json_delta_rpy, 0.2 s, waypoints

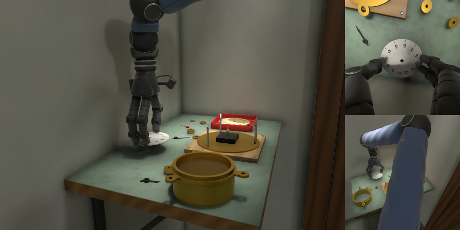R 747 210 57, 0 0 -100, -79 62 0, 84, tips 0 -53 176, 15 53 178, -15 53 178. Base. Camera 41 374 279, 92 -31 -23, -33 -94 -3

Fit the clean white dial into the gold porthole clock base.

{"arm": {"position": {"x": -12.4, "y": -41.9, "z": 33.0}, "rotation": {"roll": 0.0, "pitch": 0.2, "yaw": 0.0}, "grip": 0.45, "thumb": {"thumb_x": 0.0, "thumb_y": 15.9, "thumb_z": -1.9}, "index": {"index_x": 0.0, "index_y": -12.0, "index_z": -1.0}, "middle": {"middle_x": 0.0, "middle_y": -12.0, "middle_z": -0.9}}, "base": {"forward": -0.1, "left": 0.1, "turn_left": 0.1}}
